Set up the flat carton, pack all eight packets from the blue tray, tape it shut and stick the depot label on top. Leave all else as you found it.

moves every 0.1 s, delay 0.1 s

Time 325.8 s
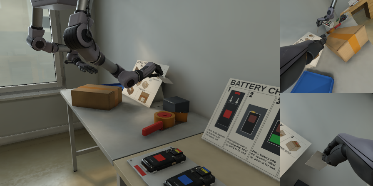C515 R526546538574540555530408527000t515539623i521550625m505552625r489547620l472549610e438499460 L396573625524596485419528552029t556396575i530358599m505347602r480356597l456378585e332506583

R470463538510479483500 L487508482500496500500i500498498
R465468537508477486500 L487507483501496500500
R460473538507476487500 L486507483501496499500i500499498
R456477536505475489500 L486506483500496499500i500498498
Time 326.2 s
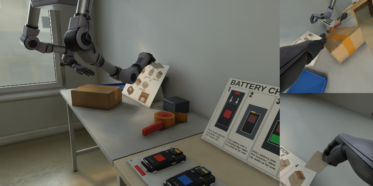C515 R513530554561517578502402520000t515539623i521550625m505552625r489547620l472548610e436502466 L391576618525596487416528547030t556396575i530357597m505347602r480356597l456378585e325504576

R451483535504473490500 L486506483500497500500
R448487531502472491500 L487505482500497500500i500499498
R446492528500471493500 L487504481500496500500i500498498
R444497526498471494500 L486504481500496500500
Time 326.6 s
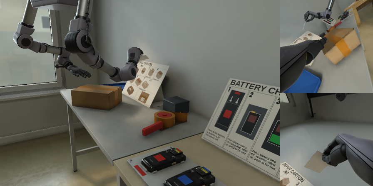C515 R492523568531507595483402513000t515539623i521550625m505552625r489547620l472548610e435504471 L385578611526596488414528543029t556396575i530358599m505347602r480356597l456378585e318502570

R444502523496471495500 L487503483500496500500i500499498
R443506520494470496500 L487503483500497500500i500498498
R443510516492469496500 L487502482500497500500
R444513512491470497500 L487501482500496500500i500499498
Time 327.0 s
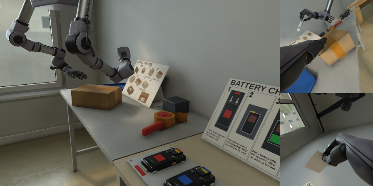C515 R468525577493513599472405510000t515539623i521550625m505552625r489547620l472548610e433505477 L380580604526596490412528538029t556396575i530358599m505347602r480356597l456378585e312498564

R447516507489471498500 L488500483500496500500i500498498
R448518503487472498500 L487500483500497500500
R451520500485473498500 L488500484499497500500i500499498
R453522497483473498500 L490500485499497500500i500498498
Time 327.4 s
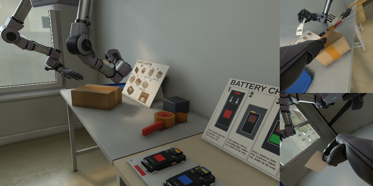C515 R445532579457529586464408513000t515539623i521550625m505552625r489547620l472548610e433507482 L375580597526596491410528534030t556396575i530357597m505347602r480356597l456378585e306494559

R457523494482474497500 L491499487500497500500
R460524490481475497500 L492499488500498500500i500499498
R465523488481478498500 L492499489500498500500i500498498
R471521488482480498500 L492499490500498500500
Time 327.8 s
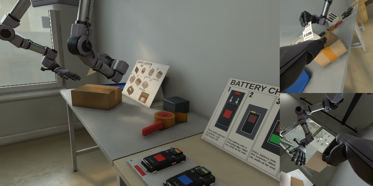C515 R426542575434549557455413521000t515539623i521550625m505552625r489547620l472548610e432508487 L371580591527596492409528530029t556396575i530358599m505347602r480356597l456378585e301490555

R481514490487485498500 L494499493i500499498
R491507495m500495498r500501500 Li500498498
R498501499498498499500
R500500500 L501500499i500499498
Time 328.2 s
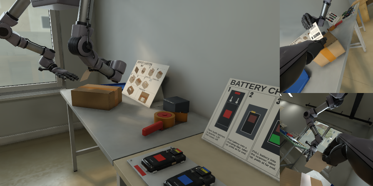C515 R420547571427557538449418526000t515539623i521550625m505551625r489548620l472548610e431508490 L369579589527596492408528529029t556396575i530358599m505347602r480356597l456378585e299487553

Li500498498
hold
Li500499498
Li500498498 B499498503
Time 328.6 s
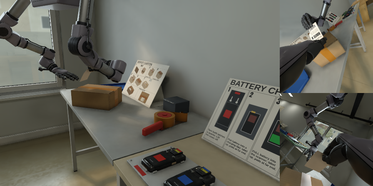C515 R419547571427558537449418526000t515539624i521550625m505551625r489548620l472548610e431508490 L369579589527596492408528529030t556396575i530357597m505347602r480356597l456378585e299487553

B498488514
Li500499498 B495474531
Li500498498 B494462544
B493463543
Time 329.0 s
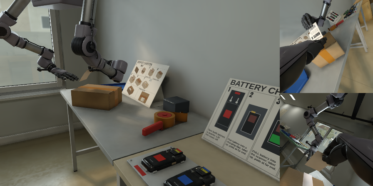C515 R421547568425558533447418523000t515539624i521550625m505551625r489548620l472548610e436508488 L370579583527596494407528524029t556396575i530358599m505347602r480356597l456378585e301487546

Li500499498 B495474530
Li500498498
L497499503500500501500
Li500499498
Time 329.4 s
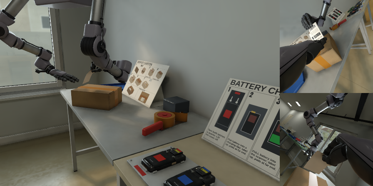C515 R425547562423558528446418519000t515539624i521550625m505551625r489548620l472548610e447508484 L373579574527596496405528517029t556396575i530358599m505347602r480356597l456378585e308487529

Li500498498
hold
Li500499498
Li500498498
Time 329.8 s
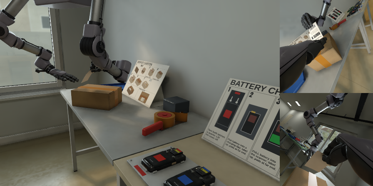C515 R425547563423558528446418520000t515539624i521550625m505551625r489548620l472548610e447508484 L373579574527596495405527517030t556396575i530357597m505347602r480356597l456378585e308487530

hold
Li500499498
Li500498498
Rt502510497m500495497r500501500
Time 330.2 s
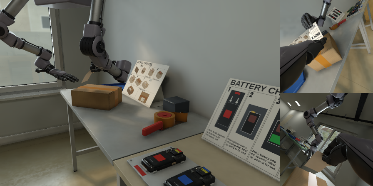C515 R425547563423558528446418520000t515539624i521550625m505551625r489548620l472548610e447508484 L373579574527596495405527517029t556396575i530358599m505347602r480356597l456378585e308487530

R503500498 L503500499i500499498
R505500497 L506501498i500498498
R505500497 L506501498
Li500499498
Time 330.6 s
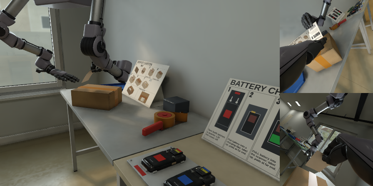C515 R426547562423558528446418520000t515539624i521550625m505551624r489549620l472548610e447508483 L374579574527596495405527517029t556396575i530358599m505347602r480356597l456378585e309488529

Li500498498
hold
R501502500 Li500499498
R502512500500498502500 Li500498498
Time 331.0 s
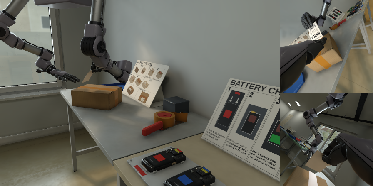C515 R426547562423558528446418520000t515539624i521550625m505551624r489549620l472548610e448508483 L374579574527596495405527517030t556396575i530357597m505347602r480356597l456378585e310488529

R504524500501496503500
R504529501501496503500 Li500499498
R504526500 Li500498498
R507522498499499499500
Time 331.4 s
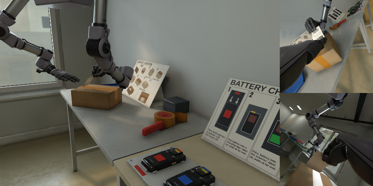C515 R428556562420554525448416516000t515539624i521550625m505551624r489549620l472548610e452510489 L374579574527596495405527517029t556396575i530358599m505347602r480356597l456378585e310488529

R511519496499499496500 L502500499i500499498
R514518496499499494500 L514503493500499500500i500498498
R513518496498500493500 L528506487500497500500
R512518495498500493500 L537508482500497500500i500498497
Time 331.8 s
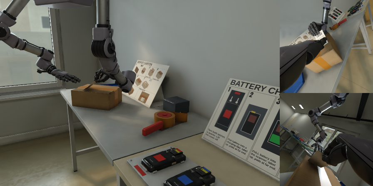C515 R432564561422558524444419517000t515539624i521550625m505551624r489549620l472548610e457510492 L378580572527596496405527516029t556396575i530358599m505347602r480356597l456378585e311489527

R509518496498500494500 L537509483500497500500i500498498
R507518499498500494500 L529513487500498500500
R506517499498500495500 L519518492500498500500i500499498
R503511499 L510522495i500498498
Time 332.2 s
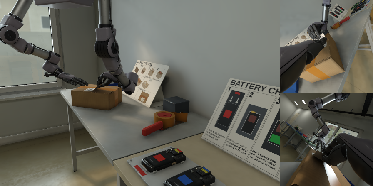C515 R436572559428565522437424519000t515539624i521550625m505551624r489549620l472548610e461511493 L391585566527596496405527512030t556396575i530357597m505347602r480356597l456378585e328495517

L505522498
L502514499i500499498
R500500500 L500506500
Lr500501502
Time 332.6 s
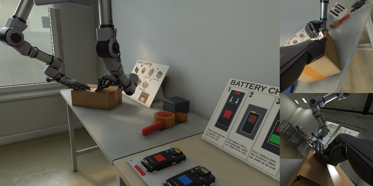C515 R436574559429567522436425519000t515539624i521549625m505550624r489550621l472548610e462511494 L393591565528596497405529512031t556396575i530356596m505344599r480355596l456378585e333498518

Lm500503504
Rt501509497i500494498m500497498 Li500501501
Rt500503499i500498499m500499499 Li500500499m500504505r500502502
Rt500499500i500501500m500501500r500501500 Li500501501
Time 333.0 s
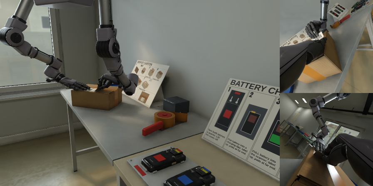C515 R436574559429567522436425519000t515538624i521550625m505550624r489550621l472548610e462511494 L393592565529596497405529512031t556396575i530356597m505345600r480354597l456378585e333498518

Rl500501500 Li500500499
Rt500499500i500501500m500501500r500502500l500502500 Li500502500
Rt500499500i500501500m500502500 Li500500499m500504505r500502502
Rt500497500i500503500m500503500r500503500l499503500 Li500500498m500505505
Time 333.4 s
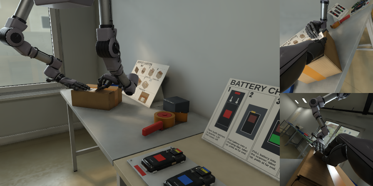C515 R437574559429567522436425520000t515537624i521551625m505551624r489551621l472549610e462511494 L393592565529596497405530512031t556396575i530356596m505345600r480355597l456378585e333498518

Rt500493500i501509501m500508501r499508500l499507500 Li500501499m500505505
Rt501489500i501512500m500511501r499508500l497514500 Li500500498m500506506r500502503
Rt501489499i501511500r499509501 Li500501502
Rm500506501r499507501l499506500 Li500500501
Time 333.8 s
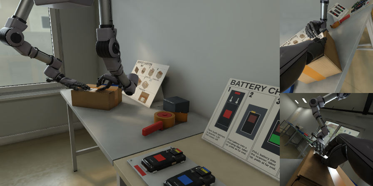C515 R436574559429567522436425520016t515529624i522560625m505560625r488559621l469559610e462511494 L393592565529596497405529512031t556396575i530356594m505345600r480355597l456378585e333498518

Rt500493500l499504500 Li500500502m500506507
Rm500501500 Li500501502r500502502
R502497499
R503493498t500495501 Li500501502m500507508
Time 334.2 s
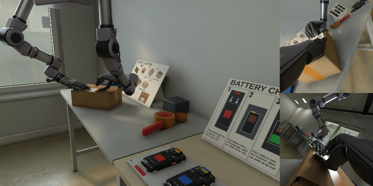C515 R436574559428566522437425519023t515526623i522565625m505564625r488565622l468565610e462511494 L393592565529596497405529512031t556396575i530356595m505345600r480355597l456378585e333498518

R510493496 Li500502502r500502503
R519495494t501499501 Li500502503m500508509
R525497493t501501500
R525497493t501503500 Lr500502502
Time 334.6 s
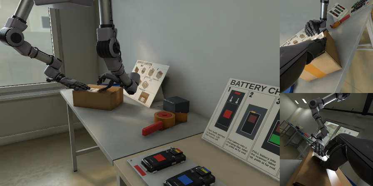C515 R440572558428566522437425519028t515521625i522565625m505564625r488565622l468565610e463511492 L394591565529596497405529512031t556396575i530356596m505345600r480355597l456378585e333498518

R525497492t500504500 Lm500509509r500502503
R524498492t500503500 Li500502502r500503503
R518499494t500501500 Li500502502m500509509r500502501
R510499497500500499500 Lr500501500
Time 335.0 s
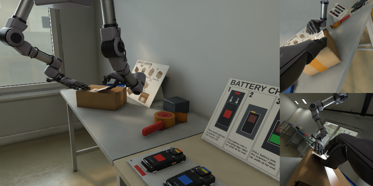C515 R448571555428566522437425519022t515527625i522565625m505564625r488565622l468565610e469510491 L394591565529596497405529512030t556396575i530356597m505346601r480355598l456378585e333498518

Rt500501500 Lr500502501
Rt500502500 Lm500508509
Rt500503500 Lr500503503
hold
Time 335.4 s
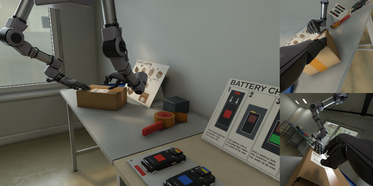C515 R450571555429567522436426519021t516528625i522565625m505564625r488565622l468565610e470510491 L394591565530595497405530512030t556396575i530357597m505346601r480356597l456378585e333498518

hold
R499500500 Lm500508508
Lr500503503
hold
Lm500509509
hold
L497503500
R499500501 L496503502 B499498502
R497500503500501500500 L495503504500501503500r500502503 B498496504
R496500504500502500500 L495503507 B497493507
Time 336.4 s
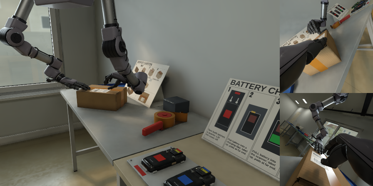C515 R450571555429567522436426519019t516530625i522565625m505564625r488565622l468565610e470510491 L394591566530595497405530512030t556396575i530357597m505347602r480357598l456378585e333498518

R495500505500502500500 L494503509500502503500 B496491509
R495500505500502500500 L494504510500502503500r500501502 B496489511
R495500507500503500500 L493504512500502503500r500500501 B495487512
R494500507500503500500 L493503513499502503500i500502501 B494486514
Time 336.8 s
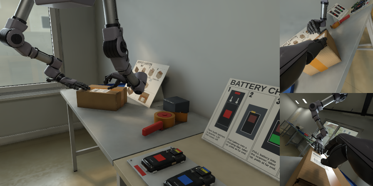C515 R450571555429567522436426519019t516530625i522565625m505564625r488565622l468565610e472510490 L394591566530595497405530512030t556396575i530357597m505346602r480356598l456378585e334499517

R494500507500503500500 L493503514499503503500r500500501 B494485514
R494500508500503500500 L492503514500503503500 B494485514
R494500508500503500500 L492503514500503503500i500503503r500501501 B494485514
R494500507500503500500 L493503513500503503500i500502502 B494486514
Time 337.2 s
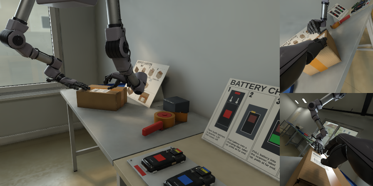C515 R450571555429567522436426520019t516530625i522565625m505564625r488565622l468565610e475510488 L394591566530595497405530512029t556396575i530358597m505346602r480356598l456378585e337501515

R494500507 L493503512 B495487513
R495500506500502500500 L494503510500502503500i500502502r500500499 B496488512
R496500505500502500500 L494504508500502503500 B496491509
R496500504500502500500 L495504507500502503500i500501502 B497493507
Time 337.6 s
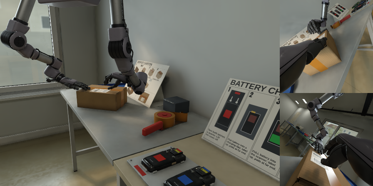C515 R450571555429567521436426520019t516530625i522565625m505564625r488565622l468565610e478511486 L394591565530595497405530511029t556396575i530358597m505347602r480356599l456378585e339502513

L496504504r500499498 B498495505
R499500501 L496503502r500499498
Li500501502r500499497
Li500500501r500499497
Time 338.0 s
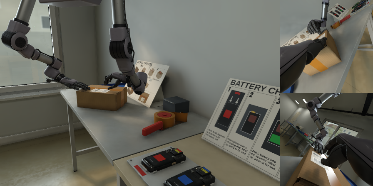C515 R450571555429567522436426520019t516530625i522565625m505564625r488565622l468565610e479511486 L394591565530595497405530512029t556396575i530358598m505347602r480356599l456378585e340502512

Lr500499497
Lr500498496
Li500503503r500497494
Li500504504r500497493
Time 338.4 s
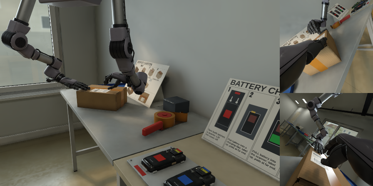C515 R450571555429567522436426520019t516530625i522565625m505564625r488565622l468565610e479511486 L394591565530595497405530512030t556396575i530357598m505347602r480356598l456378585e340502512

Li500503503r500497493
Li500501500r500498496
Li500500499r500502503
Lr500500502
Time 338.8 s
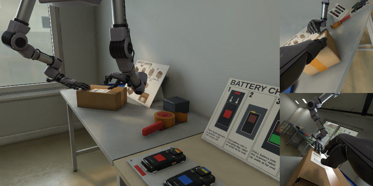C515 R450571555429567522436426520019t516530625i522565625m505564625r488565622l468565610e479511486 L394591565530595497405530512030t556396575i530357597m505347602r480352592l456378585e341502512

R503501499 L501496499500500500500r500502504
R518504495499498498500 L508482498i500501501r500501502
R530507492499497496500 L517471495500499501500i500500501
R528510492499498496500 L533479490500499502500m500498499
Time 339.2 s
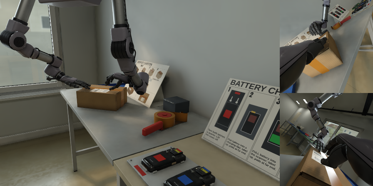C515 R454572554430568520434427519019t516530625i522565625m505564625r488565622l468565610e481511486 L395587565530595497405530512026t556396575i530357597m505354610r480354597l456378585e340502511

R516512495499499497500 L544493487500498502500m500493493r500501501
R506508498 L550501486m500493493
R502504500500499499500 L550503487500498501500m500496495
Rt498493501 L540509488i500500499
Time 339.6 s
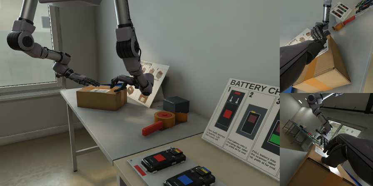C515 R460576552432571518432429519014t516535623i522565625m505564625r488565622l468565610e486510488 L413584560529596498405529510029t556396575i530357598m505348604r480356598l456378585e355503501

Rt498491501 L528516491500499501500m500499499
Rt498490502 L516521495
Rt498489502 L508521498
R500501500t498488502 L495514502
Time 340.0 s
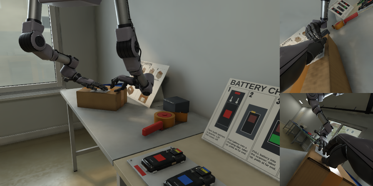C515 R461576552432571518432429518014t516535623i522565625m505564625r488565622l468565610e487510488 L424590557528596498404528509030t556396575i530357597m505346602r480356598l456378585e370504500

Rt497487502 L484506504
Rt497486502 L478503506i500500501
Rt497486503 L476502506i500501502m500504505
Rt497485503 L478502505i500502503m500505506r500503504
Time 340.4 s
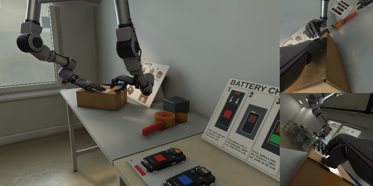C515 R461575552431571518432429518015t516534623i522565625m505564625r488565622l468565610e487510488 L419592559529596498405529509033t556396575i531354594m505343598r480353595l456378585e365505503

Rt497484503 L478502505i500503504m500506506
Rt497483503 L477502506i500504505m500506506r500504505
Rt497482503 L476502506
Rt496482503 L477503506m500505505
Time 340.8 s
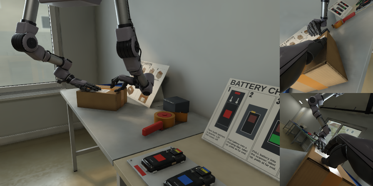C515 R461575552431570518432429518016t516533623i522565625m505564625r488565622l468565610e487510488 L411592561529596498405529509032t556396575i531355595m505344599r480354596l456378585e357505505

Rt496481502 L477503505m500505505r501504504
Rt496480502 L476503506m500504505
Rt496479502 L478503505
L485503503i499504505m500504506r501504504
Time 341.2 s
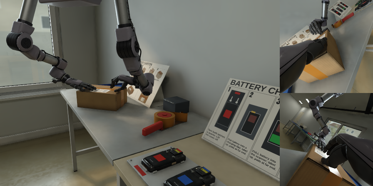C515 R461575552431570518432429518016t516533623i522565625m505564625r488565622l468565610e487510488 L403592563530596498405530509032t556396575i531355595m505344598r480354596l456378585e349504508

Rt495478502 Lm500506507r501504505
Lm500507508
Rt495477502 Lm500509510
R500499499t495473502i500503500m500503500r500503500l499503500 L496499498r501504505
R502481495t495468501i501506500m500507500r499506500l499506500 L493481496m500509510
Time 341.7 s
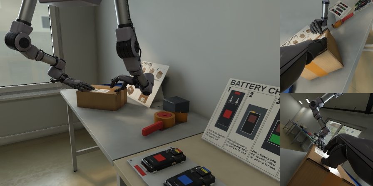C515 R461575552431570518432429518016t516532624i522565625m505564625r488565622l468565610e487510488 L401592564530595498405530509031t556396575i530356596m505345600r480355597l456378585e347504509

R505464489t496465499i501509500m500510500r499509500l498509500 L488464493i500504503
R509458478t499471496i501510500m500511500r499511500l498510500 L480457486i500501500m500501502r500499499
R513459471t503501499i501509500m500509500r499509500l498509500 L473458482i500498497m500495495r500497496
R516462465t503514501 L467462478m500494494
